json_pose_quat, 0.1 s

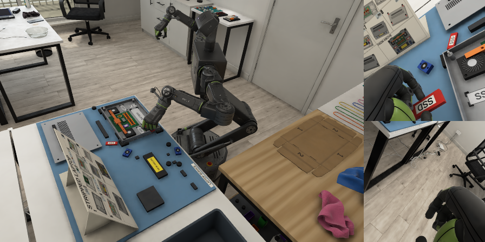R 303 -477 207, 0 0 -100, 76 64 0, 17, tips 17 24 107, 17 70 108, 7 43 74, -10 40 66, -21 39 59. L 364 444 83, 3 4 -100, -74 -67 -5, 9, tips 18 -30 106, 18 -63 108, 6 -45 63, -10 -42 56, -22 -42 51. Base. Camera 333 1417 954, -10 -76 -64, -99 7 7
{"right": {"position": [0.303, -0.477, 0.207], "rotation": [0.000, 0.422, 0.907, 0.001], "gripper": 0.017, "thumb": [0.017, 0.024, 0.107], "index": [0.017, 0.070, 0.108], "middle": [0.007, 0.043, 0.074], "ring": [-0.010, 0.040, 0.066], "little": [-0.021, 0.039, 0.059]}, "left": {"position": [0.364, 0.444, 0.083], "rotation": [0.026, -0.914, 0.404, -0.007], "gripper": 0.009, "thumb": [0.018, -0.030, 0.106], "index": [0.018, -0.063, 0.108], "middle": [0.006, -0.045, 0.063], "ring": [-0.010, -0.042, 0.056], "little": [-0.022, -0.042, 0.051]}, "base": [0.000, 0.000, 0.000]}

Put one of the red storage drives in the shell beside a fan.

{"right": {"gripper": 0.018, "index": [0.018, 0.069, 0.108], "ring": [-0.010, 0.040, 0.065]}, "left": {"position": [0.401, 0.402, 0.073], "rotation": [0.030, -0.881, 0.473, -0.011], "gripper": 0.000, "thumb": [0.018, -0.033, 0.105], "index": [0.019, -0.059, 0.106], "middle": [0.006, -0.044, 0.063], "little": [-0.021, -0.041, 0.051]}}
